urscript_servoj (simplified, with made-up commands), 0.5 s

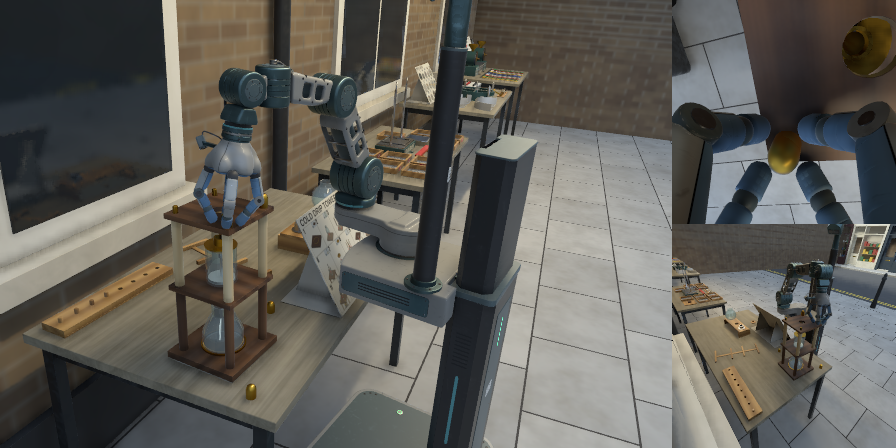R joints 3 -89 23 65 9 82 -144, 275 455 398, 3 17 -99, -75 -65 -13, 36, tips 0 -28 158, 28 0 157, 0 27 157, -28 0 158. Torso joints 595. Base. Camera -442 1252 835, 46 -80 -39, -85 -52 6
servoj([0.0500, -1.5531, 0.4094, 1.1346, 0.1591, 1.4275, -2.5194])
rq_move(197)
set_thumb([0.000, -0.028, 0.158])
set_index([0.028, 0.000, 0.157])
set_middle([0.000, 0.027, 0.157])
set_ring([-0.028, 0.000, 0.158])
set_torso([0.595])
set_base([0.000, 0.000, 0.0000])

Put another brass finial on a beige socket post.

servoj([-0.2363, -1.2951, 0.2433, 1.2357, 0.3940, 1.4910, -2.7136])
rq_move(192)
set_thumb([0.000, -0.030, 0.158])
set_index([0.030, 0.000, 0.157])
set_middle([0.000, 0.029, 0.157])
set_ring([-0.030, 0.000, 0.158])
set_base([0.000, 0.000, 0.0001])
